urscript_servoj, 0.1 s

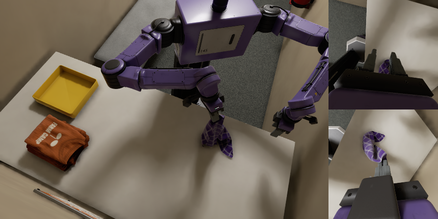R joints 92 54 103 123 -61 -98 0, 458 -112 301, 27 26 -93, 95 12 30, 2. L joints 99 43 76 97 -54 -99 -42, 523 178 192, 0 0 -100, 82 -58 0, 39. Torso joints 777. Base. Camera 812 -414 1093, -47 12 -87, 21 98 2
servoj([1.5997, 0.9449, 1.7973, 2.1487, -1.0602, -1.7048, 0.0067]) # right
rq_move(249) # right
servoj([1.7345, 0.7574, 1.3350, 1.7013, -0.9428, -1.7224, -0.7331]) # left
rq_move(150) # left
set_torso([0.777])
set_base([0.000, 0.000, 0.0000])

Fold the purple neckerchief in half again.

servoj([1.5028, 1.0699, 1.8116, 2.2457, -1.1073, -1.6630, -0.0546]) # right
rq_move(241) # right
servoj([1.7044, 0.7459, 1.3548, 1.6882, -0.9629, -1.7217, -0.7370]) # left
set_base([0.000, 0.000, 0.0001])
